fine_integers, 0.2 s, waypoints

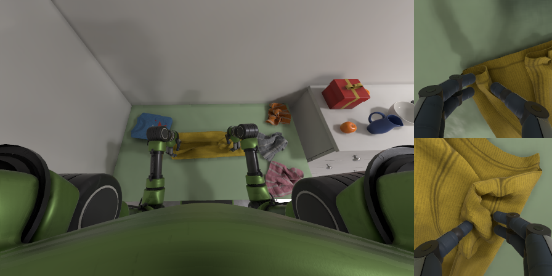R 423 -147 818, -14 0 -99, -85 -51 12, 31, tips 0 -24 146, 12 23 147, -12 23 147. L 383 191 814, -26 0 -96, 85 -46 -23, 23, tips 0 20 146, 12 -20 147, -12 -20 147. Base. Head 0 64. Camera 94 0 1603, 43 0 -90, 0 -100 0
42287,-14666,81751,26649,-15140,-1943,3065,0,-2437,14564,1152,2344,14661,-1152,2331,14699,38295,19087,81445,-25518,-15458,3422,2262,0,2013,14578,1151,-1953,14671,-1152,-1965,14695,0,0,0,20,11205

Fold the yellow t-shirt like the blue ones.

42417,-14663,81734,26651,-15140,-1940,2967,0,-2374,14566,1152,2407,14690,-1151,2250,14693,38476,19090,81539,-25518,-15459,3421,2238,0,1996,14583,1152,-1940,14677,-1152,-1930,14691,-1,-7,2,27,11203
